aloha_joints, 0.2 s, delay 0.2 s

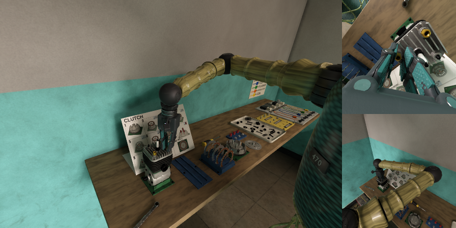R joints 92 58 78 125 84 81 166, 594 -225 226, 1 0 -100, 99 -15 1, 18. Torso joints 808. Base. Camera 453 347 642, 21 -89 -41, -97 -24 4
[1.598, 1.018, 1.363, 2.181, 1.468, 1.414, 2.890, 0.16, 0.808, 0.000, 0.000, 0.000]

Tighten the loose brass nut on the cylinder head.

[1.607, 1.022, 1.357, 2.183, 1.475, 1.407, 2.160, 0.16, 0.812, 0.000, 0.000, 0.000]
